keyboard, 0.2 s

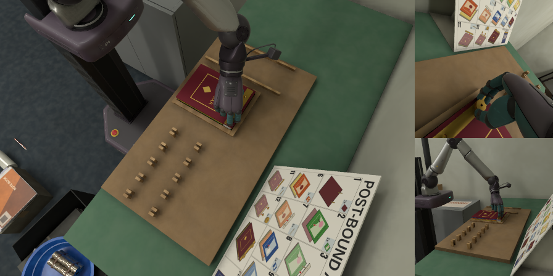R 53 635 306, 1 100 0, -8 0 -100, 16, tips 15 30 125, 24 61 125, 5 60 125, -10 43 56, -22 42 51. Base. Camera 702, -4 94 34, 100 4 0

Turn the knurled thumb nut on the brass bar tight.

> e25 x15
